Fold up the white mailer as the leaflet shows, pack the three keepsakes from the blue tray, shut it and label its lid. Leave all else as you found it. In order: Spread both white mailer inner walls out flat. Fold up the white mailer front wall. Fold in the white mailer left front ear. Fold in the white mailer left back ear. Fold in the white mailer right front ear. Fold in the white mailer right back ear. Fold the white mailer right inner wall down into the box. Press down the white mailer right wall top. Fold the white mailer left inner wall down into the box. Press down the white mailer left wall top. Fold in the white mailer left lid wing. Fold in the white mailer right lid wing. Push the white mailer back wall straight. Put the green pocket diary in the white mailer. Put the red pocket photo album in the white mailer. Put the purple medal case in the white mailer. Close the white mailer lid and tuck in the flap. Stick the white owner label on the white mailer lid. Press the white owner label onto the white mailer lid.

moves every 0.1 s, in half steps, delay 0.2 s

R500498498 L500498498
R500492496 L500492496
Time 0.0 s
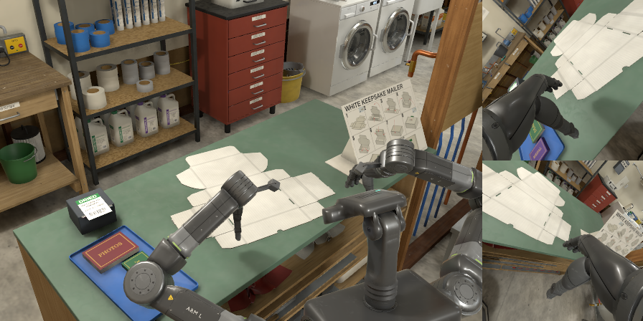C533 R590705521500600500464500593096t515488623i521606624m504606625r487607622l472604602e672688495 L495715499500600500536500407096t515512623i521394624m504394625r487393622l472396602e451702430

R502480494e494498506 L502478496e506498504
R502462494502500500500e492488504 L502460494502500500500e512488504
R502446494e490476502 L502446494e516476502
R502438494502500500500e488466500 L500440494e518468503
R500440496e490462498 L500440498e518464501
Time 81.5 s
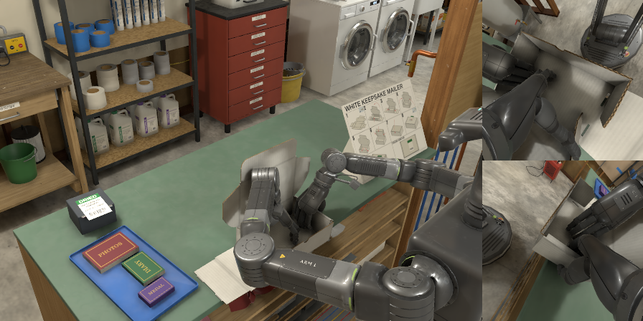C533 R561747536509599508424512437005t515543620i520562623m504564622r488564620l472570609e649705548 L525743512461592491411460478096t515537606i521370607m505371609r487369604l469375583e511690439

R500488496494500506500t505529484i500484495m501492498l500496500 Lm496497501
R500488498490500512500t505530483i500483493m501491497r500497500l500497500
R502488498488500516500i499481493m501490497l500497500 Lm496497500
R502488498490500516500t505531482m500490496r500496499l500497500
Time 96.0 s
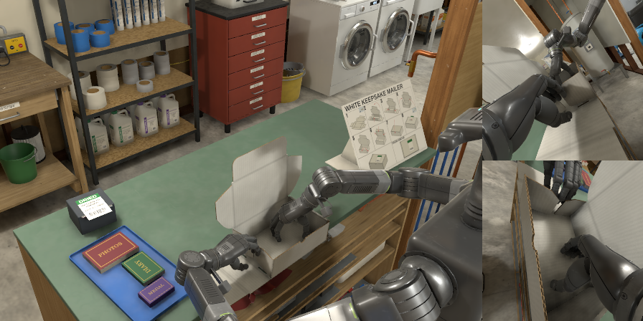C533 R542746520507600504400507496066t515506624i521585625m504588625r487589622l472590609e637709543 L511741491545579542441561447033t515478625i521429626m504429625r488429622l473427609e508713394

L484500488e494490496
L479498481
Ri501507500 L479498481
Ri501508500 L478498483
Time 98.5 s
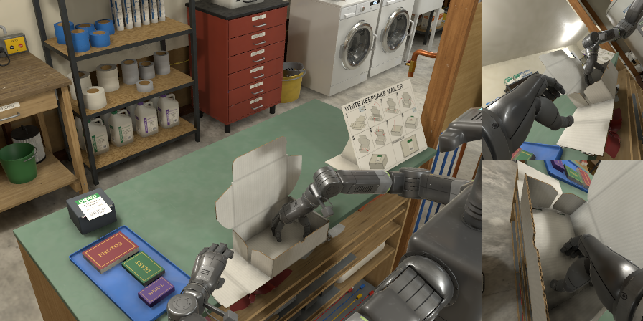C533 R543746520507600504400507496067t515506624i521587625m504588625r487589622l472590609e638709543 L492725466525568569477573436053t514487625i521420625m504419625r488419622l473417609e514701357

L491558466e522538491
L489582454e532554491
L489580454e534558497
L493580472e534564509
L498572492e531568521
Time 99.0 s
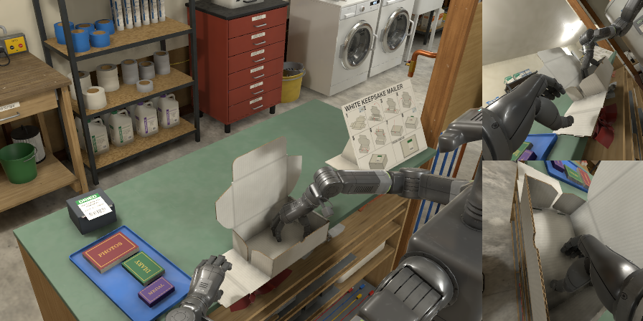C533 R543746520507600504400507496067t515506624i521588625m504588625r487589622l472590609e638710543 L491734461525568569477574436053t514487625i521420625m504419625r488419622l473417609e518707355

L510552516e525560527
L517530531e515540522
L523506539
Ri502512499m499500500 L523492537
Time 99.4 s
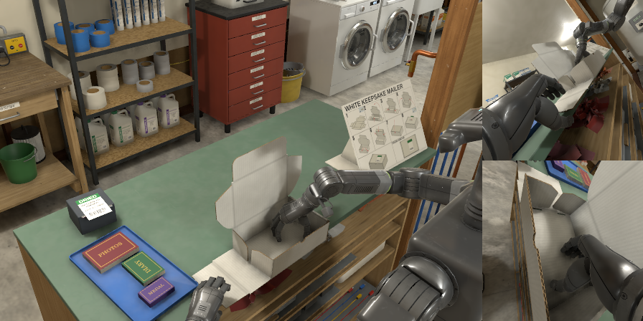C533 R543746520507600504400507496067t515506624i521588625m504588625r487589622l472590609e638710543 L490746457525568569477574436053t514487625i521420625m504419625r488419622l473417609e524719358

L517486527498496500500
L509482518498494500500
L504462512
Rm500501500 L504438512500500500500t501500500
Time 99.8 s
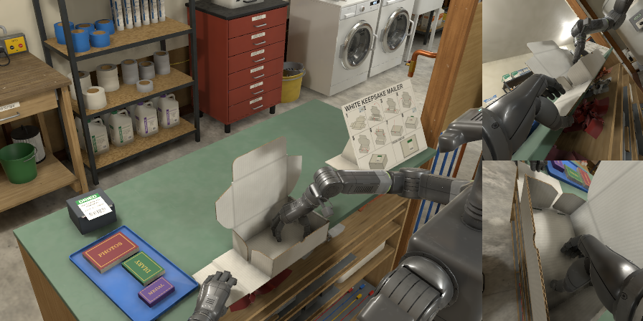C533 R543746520507600504400507496067t515506624i521588625m504588625r487589622l472590609e638710543 L495747464524568569477573436053t514487625i521420625m504419625r488419622l473417609e525722360

Rm501500500 L507418522500504500500
L511410534500506500500t501499499e472466505
Ri502513499 L519414547500506500500e470470515
L526428555502506500500e471480523
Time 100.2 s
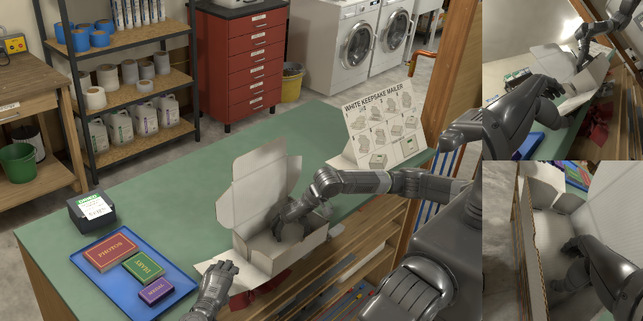C533 R543746520507600504400507496067t515506624i521588625m503588625r487589622l472590609e638710543 L496740465523568569478573435053t515488625i521420625m504419625r488419622l473417609e523718358

L532442561504508498500
L532452559508510496500t500497500
Ri503512498 L521472541
L509488520504504498500
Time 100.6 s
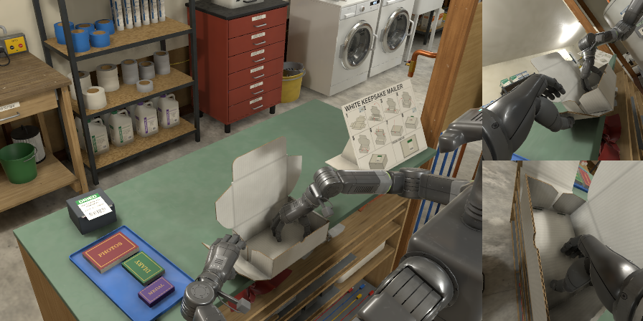C533 R543746520507600504400507496067t515506624i521588626m504588625r487589622l472590609e638710543 L501723475527568568475573437055t515489624i521420625m504419625r488419622l473417609e517714363

Lt499497501
Ri502512499
hold
L506496514502506498500t500497500
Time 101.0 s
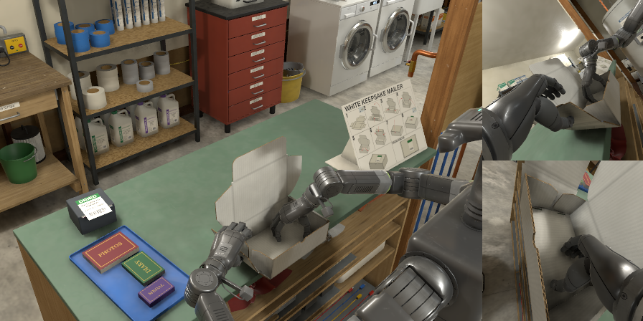C533 R543746520507600504400507496068t515506624i522589625m504588625r487589622l472590609e637710543 L504719480530565569474576440054t515488624i521420625m504419625r488419622l473417609e516715367

Ri501507500m500501501 L519488539506516496500
Ri501506500 L528486557508524496500
Ri500505500m500502500 L532488567510528494500
Ri500504500m500502500 L528494561508526494500
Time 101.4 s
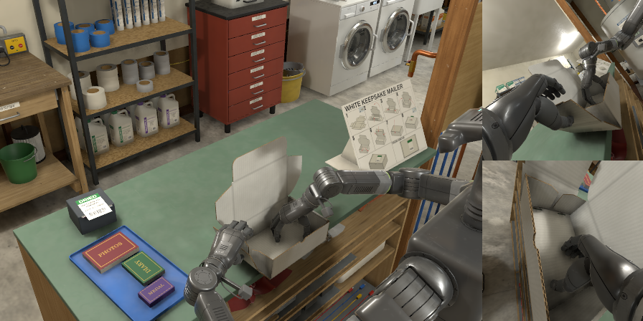C533 R543746520507600504400507496069t515506624i522593625m504587625r487589622l472590609e637710543 L506718482533564569472577442053t515487625i521420625m504419625r488419622l473417609e516717370

Ri500503500 L524498555508522494500e494512574
Ri500502500 L521500541506518496500
Ri500502500 L519500529506516496500
Ri500501500 L517502521504518498500t499499499
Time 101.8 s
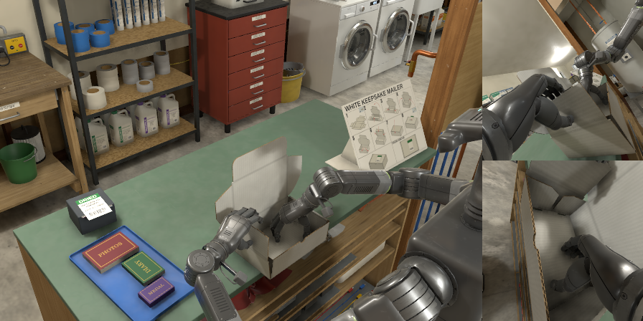C533 R543746520506600504400506496070t515506624i521592625m504588625r487589622l472590609e637710543 L512716493547559566466581452052t515486625i521420625m504419625r488419622l473417609e514721386

Ri500501500 L515504518502522498500t499499499
Ri501500500 L515508518496522504500t500499500r500504500l500504500
L515514518488518512500t500489500i500505500m500502500
Ri501500500 L516516516481510517500t501478497i500511498m500505499r500505500l500505500
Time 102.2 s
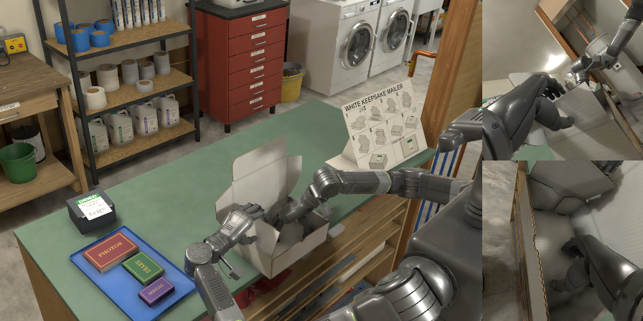C533 R542746520506600504400507496069t515506624i521591625m504588625r487589622l472590609e637710543 L515716497556556561462583459054t515488624i521420625m504419625r488419622l473417609e513722395

Ri501499501m500501501 L512518512479504519500t502465491i500518496m500509498r500504500
L512516508475502527500t503468490i499517496m500511498r500506500l500505500
Ri501498501 L510514508467500537500t503472489i499517496m500512498r500507500l500507500
L508508508457500547500t498522507i500490503m500499502r500501500l500501500
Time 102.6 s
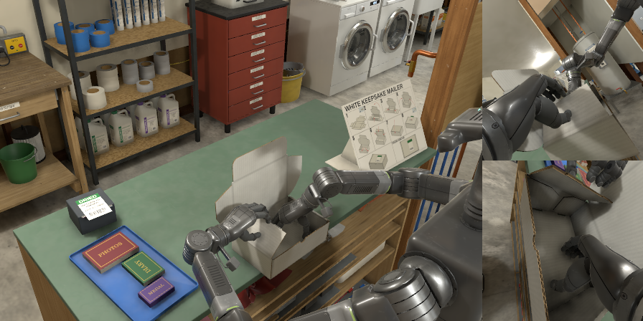C533 R542746520506600504400506496069t515506624i521591625m504588625r487589622l472590609e637710543 L517719499555567550451574455025t516468621i521431624m504425624r488424622l473422609e511718400

Ri500497500 L506504506452498553500i501487504m500495503e465426521
L502502504459498545500t498528507i501485503m500491503r500496500l499496500
Ri500496500 L498502500473500529500t499514502i501487501m500491502r500495500l499495500
Ri500496501 L496506498488500512500t500505501i500492501m500495501r500498500l500498500
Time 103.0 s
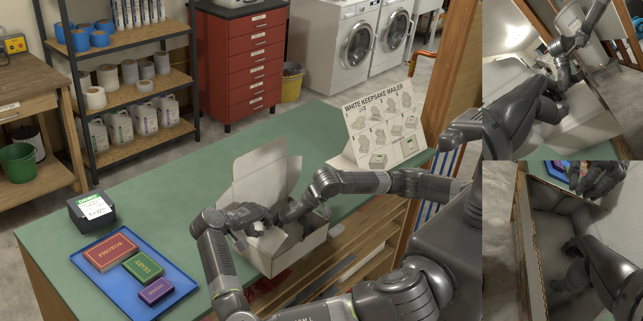C533 R542746520506600504400506496069t515506624i521591625m504588625r487589622l472590609e637710543 L518722499537587533435550442013t517461620i520436623m504431624r488429622l473426609e506708402

L496506496t500508500i500491500m499491500r500494500l500495500
Ri500495501m499502501 L496508496t500504500i500499500m499495500r500496500l500497500
L496510496504500496500t500509500i500495500m499490500r500492500l500493500
Ri500494501 L494514496510500488500t500504500i500499500m500495500r500496500l500496500
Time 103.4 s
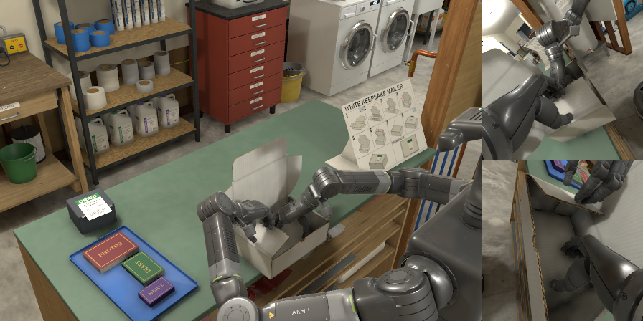C533 R542746520506600504400506496068t515506624i521590625m504588625r487589622l472590609e637710543 L517723498520596519429528435047t515482625i521420626m504421626r488423622l473421609e504703404

L494520496519500479500t500508500i500494500m500490500r500492500l500492500
Rm500503500 L494524496525500473500t500504500i500497500m500494500r500496500l500496500
Ri501494500 L496524498527500471500t500508500i500493500m500490499r500492500l501497499
Ri501493500 L498520500523500477500t500504500i500496500m501494500r500496500l500498499
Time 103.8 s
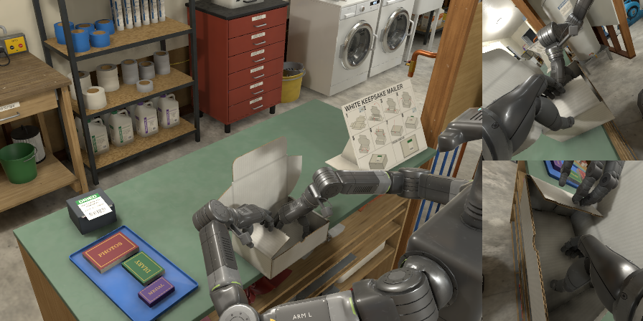C533 R542746520506600504400506496068t515506624i521590626m504587626r487589622l472590609e637710543 L516725497527593525431537437061t515490625i521416626m503413625r488416622l472413609e505706402

L502514502514500486500t500504500i500496500m501496500r500497500l499494498
L506508506502500500500t500501499m500503500l499495498
Ri500493501 L508508508488500512500m500505500
L510510510477500523500t500498500i500502500m500505500r500502500l499499500e484470512
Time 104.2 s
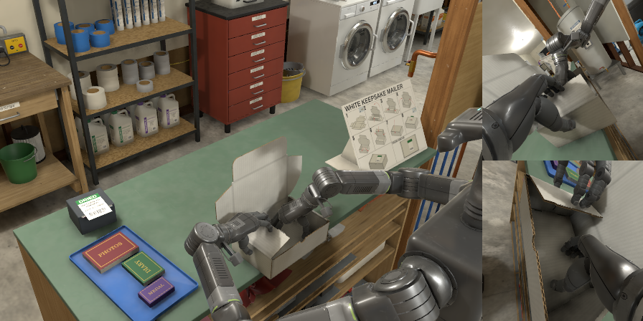C533 R542746520506600504400506496068t515506624i521589625m504588625r487589622l472590609e637710543 L516729497541583538438555444075t515497625i521410626m504404625r488409622l473411609e508713399

Ri500492501 L510512508473500529500t500496501i500501500m500501501e482464511
L508508506477500525500t500490501i500504500m500502500l499498499
L504504504t501486500i500506500m500503500
Lr500503500l500502500
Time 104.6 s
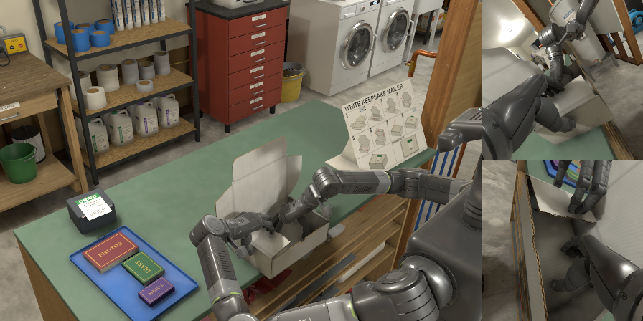C533 R542746520506600504400506496069t515506624i521589625m504589625r487589622l472590609e637710543 L517731498530591528432541439071t515495624i521410626m504408625r488410622l472410609e506709401

Ri500491500 Lt500491499m500503500r500504500l500502500
Rm500501500 Lt500494500m500502500r500505500l499501499
Lt500497500i500501500l499499499
Rm500500501 Lt500498500m500501500
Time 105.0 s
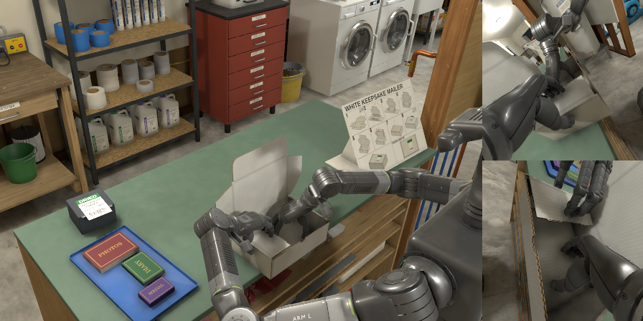C533 R542746520506600504400506496068t515506624i521589625m504589625r487589622l472590609e637710543 L516732498525594523430534437062t515489625i521414626m504410625r488413622l473415610e505707402

L504500504496500504500t500498500i499500500
L506506504488500514500t500499500r500499500l500500499
L506512504481500519500t500501500i500499500r500498500l499495498
Ri500491501 L506516504479500523500t500502500i500501500m500503500l500498499
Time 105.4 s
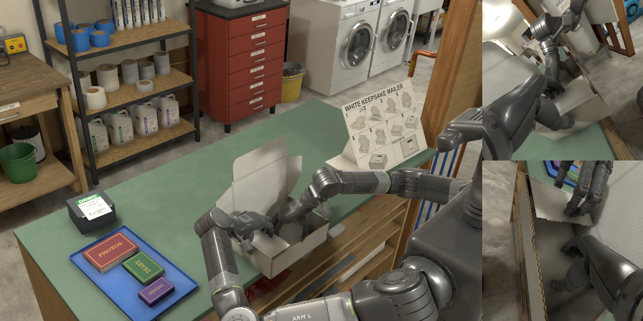C533 R542746520506600504400506496068t515506624i521588625m504589625r487589622l472590609e637710543 L517732498524594522430533437063t515490625i521414626m504411625r488416622l473417611e505707402

L504522504481500521500t500501500i500504500m500505500r500503500l499495498
L502532500483500520500m500505500l499496498
L498540498486500516500i500504500m500505500r500505500l498500498
Rm499499500 L496536496486500514500t500493500m500501500
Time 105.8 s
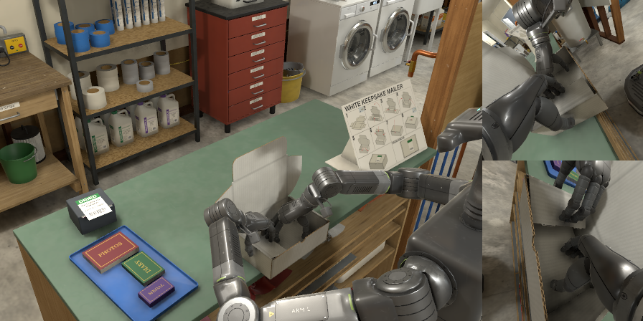C533 R542746520506600504400506496068t515506624i521589626m504589626r487589622l472590609e637710543 L517735498510599509426514434061t515492625i521416626m504415625r488416622l474418611e504704406

L494528496488500514500
L494520496488500514500t500492499i500503500m500501500r500503500l500501499
Rm500499500 L496518494490500512500t500494499i500505500m500503500r500504500l500503500
L494514494492500510500t500495500i500505500m500504500r500504500l500504500
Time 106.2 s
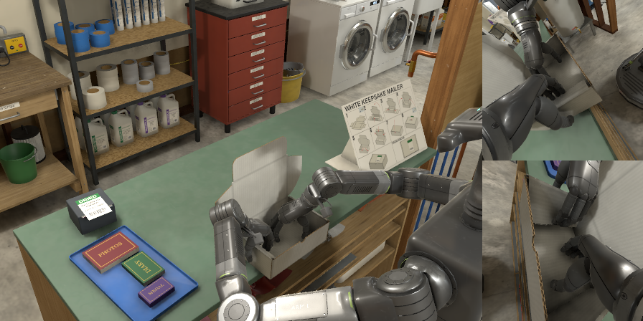C533 R542746520506600504400506496068t515506624i521589626m503589625r487589622l472590609e637710543 L515742497501600501426501433053t515486625i521418626m504417625r488420622l472419609e504704408

Ri500490500 L494514494492500508500t500496500i500505500m500504500r500504500l500504500
L496520496492500510500t500496500i500505500m500504500r500504500l500504500
Rm501499500 L498522498492500510500t500496499i500505499m500504499r500502499l500504500
L500516500t500496499i500505499m500504499r500502499l500504500
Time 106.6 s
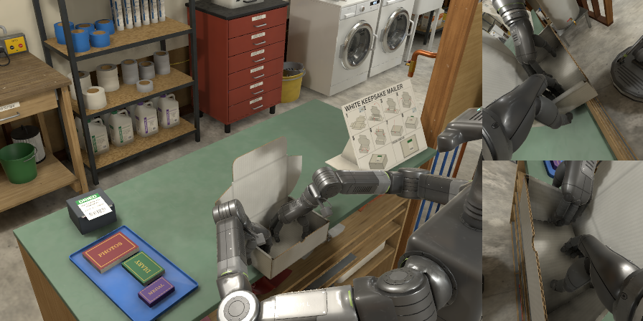C533 R542746520506600504400506496068t515506624i521588626m503588625r487589622l472590609e637710543 L514745496495600495426493433042t515480624i521423626m504421625r488425622l473424609e504703409

L498510498496500504500t500497500i500504500m500503500l500503500
Rm500499500 L496510496t500498500i500504500
L494508494t500498500i500504500m500502500l500502500
Ri500489500m500498500 L494504494t500498500i500505500m500503500
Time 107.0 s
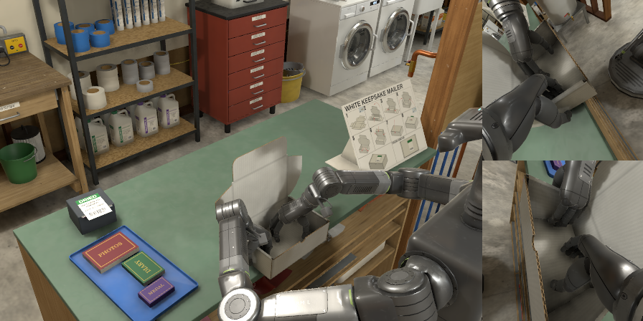C533 R542746520506600504400506496068t515506624i521589625m504589625r487589622l472590609e637710543 L514746496491599493426489433035t516475624i521426625m504425625r488427621l473428609e504703410

L494500494
L494498494500500500500t500498500i500506500l500501500
Ri499489500 L494498494502500498500m500504500l500502500
Ri499489500 L492498492506500494500i500506499
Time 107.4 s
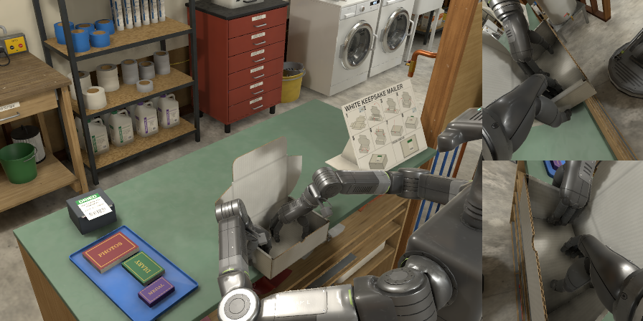C533 R542746520506600503400506496068t515506624i521589625m504588625r487589622l472590609e637710543 L514746495491599492426489434033t516473624i521426625m504425625r488427621l473429609e504703410

L492496492508500492500t500499500i500507499m500504499l500502500
hold
Lt500499500
Ri499488500 Lt500498500m500506499
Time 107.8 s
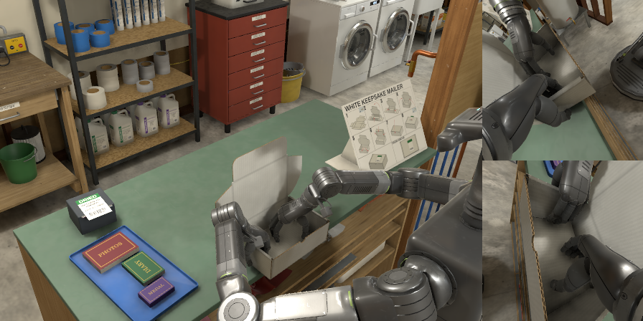C533 R542746520506600503400506496067t515506624i521588625m504588625r487589622l472590609e637710543 L513746495495600496426494433032t516472624i521425626m504425626r488426621l473431609e504704408

Ri499488501m500500501 Lt500497499i500509499
Lt500496499
Lt500496498i500510498m500506498
Lt500496499i499510498
L496498498498498502500t500498499m500506498
L498498498494498506500t499503501i500507499m500505499r500502500l500498500e496488506
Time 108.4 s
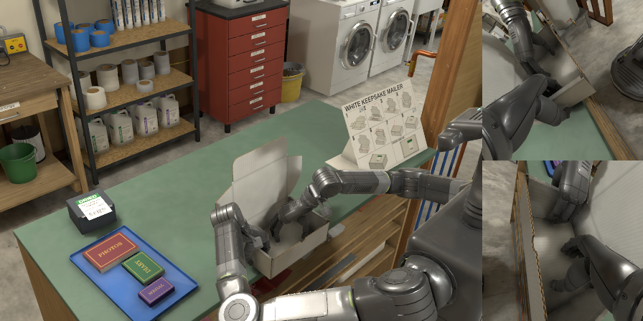C533 R542746520506600503400506496067t515506624i521588626m504588626r487589622l472590609e637710543 L513746495496600497426495433027t516468622i521426626m504426626r488426621l473432609e504704407

L500500500492500508500t499508501i500504499m500504499l500496500
L500502500494500508500t499508502i500503500l500495500
L502504500496500506500i500505499m500505499r500503500l500498500
Rm501500499 L500506500t500502501i500506500m500506500
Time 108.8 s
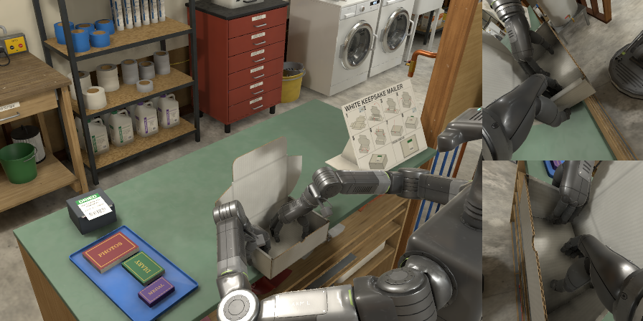C533 R542746520506600504400506496067t515506624i521588626m504588626r487589622l472590609e637710543 L513746495493599493426490434032t515473623i521426626m504426626r488428621l473429609e504703408

Ri500488499 L500510500i500503500m500501500r500500501l500504500
L496510496t501493499i500505499m500501499r500501500
Rm500501500 L494510494i500504499m500501499
Ri500487500 L492512494t500493498i500505499m500502499l500502500
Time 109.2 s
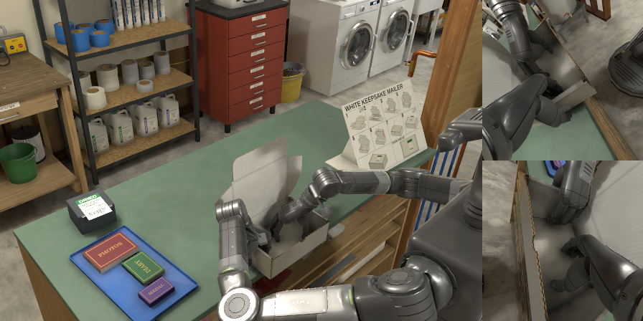C533 R542746520506600504400506496068t515506624i521589625m505588625r487589622l472590609e637710543 L514746496491599493426488434033t515476624i521429626m504428626r488429622l473430609e504702410

Lt500496499
L492510492
Ri500488501m499500501 L492508492t500496499i500507499m500503499
L492504492t500495499
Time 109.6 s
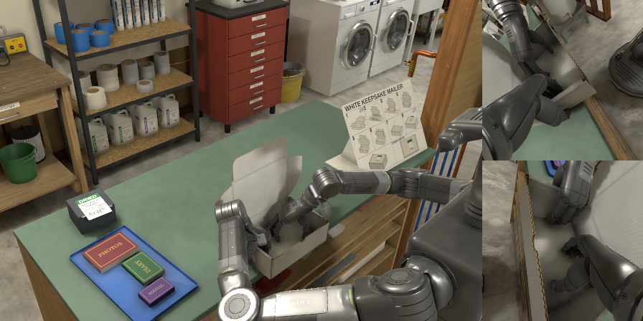C533 R542746520506600504400506496067t515506624i521588625m505588625r487589622l472590609e637710543 L514746495491599493426489434028t516471623i521428625m504428625r488429621l473432609e504702409

L492500492498500500500t500496499i500508499m500504499
L490496492502500496500
Ri499491500 L488494490506498492500
Ri499492500m499500500 L488494488512498488500i499510498m500505499
L488494490512498488500t500497499m500506499r500503499
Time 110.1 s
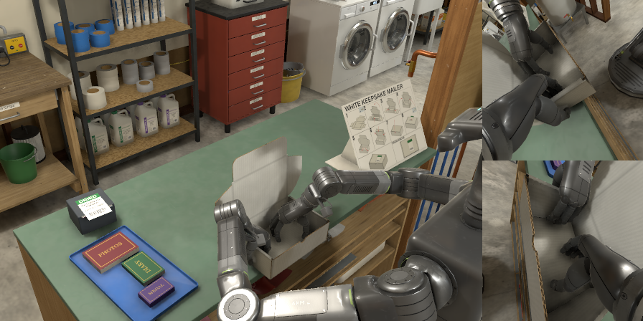C533 R542746520506600503400506496066t515506624i521585626m504588625r487589622l472590609e637710543 L513746495493600493426490434027t515469623i521427626m504427625r487428622l473432609e504703409

Ri499493500 Lt500495499m500505499r500502499
Lt501495499i500510498
Ri500494500m500501500 L494496496500500500500t501494499i500511498m500506499
Lt501494498i500512497m500507498
